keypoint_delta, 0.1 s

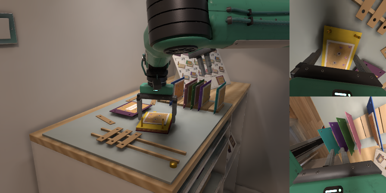R 264 178 959, 24 92 -29, -63 38 67, 22. L 42 306 754, 0 100 -1, -97 1 23, 109. Base. Camera 335, 0 29 96, 100 0 0

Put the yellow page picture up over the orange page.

R501500499498505507496502507 L498490501496502501505500499 B500500500
